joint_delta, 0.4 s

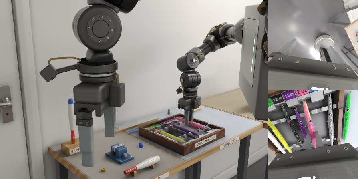R joints 70 78 -105 121 -61 -21 -15, 305 -468 60, -1 0 -100, -60 -80 0, 15. L joints -31 136 22 120 -54 24 149, 436 410 337, 0 0 -100, 0 -100 0, 110. Torso joints 799. Camera 266 880 571, 21 -94 -26, -98 -22 0

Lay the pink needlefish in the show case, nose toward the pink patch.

R475490492480537485470485
